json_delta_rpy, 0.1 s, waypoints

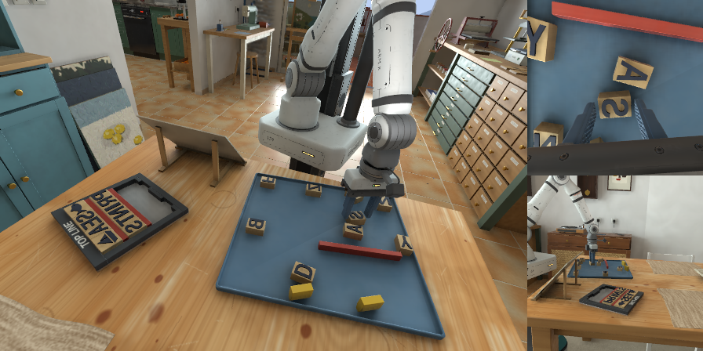R 346 342 35, 0 1 -100, 68 -73 0, 50. Base. Camera 865 386 460, -68 -43 -59, -58 81 8

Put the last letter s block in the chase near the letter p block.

{"arm": {"position": {"x": 0.1, "y": -0.1, "z": 0.1}, "grip": 0.28}, "base": {"forward": -0.1, "left": 0.0, "turn_left": 0.0}}
